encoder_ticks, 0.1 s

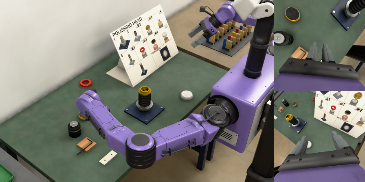R joints 108 95 91 133 83 71 -20, 451 -260 257, 54 46 -71, 64 -77 0, 82. L joints 105 75 69 98 95 80 -66, 515 327 103, 12 -46 -88, -87 -48 13, 22. Torso joints 715. Base. Camera -302 1155 1215, 47 -61 -63, -79 -62 1
3279,3132,3083,3563,2996,2851,1819,82,3244,2898,2830,3159,3125,2954,1295,22,715,0,0,2048

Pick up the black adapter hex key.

3278,3131,3083,3562,2995,2851,1820,82,3194,2885,2820,2971,3239,3034,900,25,715,0,0,2048
